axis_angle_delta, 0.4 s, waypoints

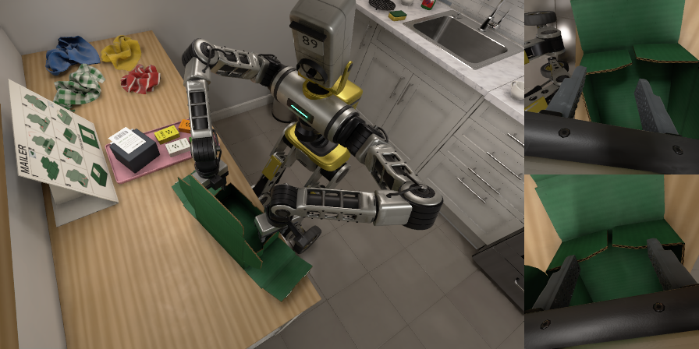R 467 -10 81, 0 7 -100, -100 -6 0, 76. L 423 222 110, 0 -5 -100, 96 -28 1, 55. Base. Camera 700 410 864, -43 -39 -81, -75 66 7

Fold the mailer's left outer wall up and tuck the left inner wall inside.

right position: 0.0 0.0 -0.7; rotation: -0.08 0.95 0.32 0.2; gripper: 7.6
left position: 0.3 10.3 -1.1; rotation: 0.08 -0.03 -1.00 30.2
base: 0.0 0.0 0.0
